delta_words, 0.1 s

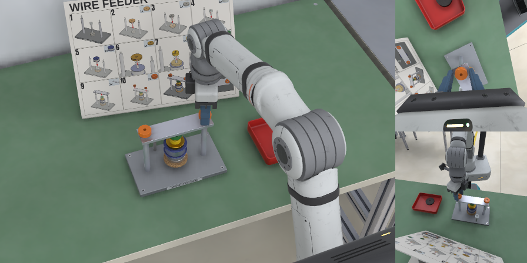R 38 1086 979, 0 100 0, 0 0 -100, 37. Camera 2099, 1 76 65, 100 -2 0

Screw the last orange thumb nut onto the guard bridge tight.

R right 1 ccw 31
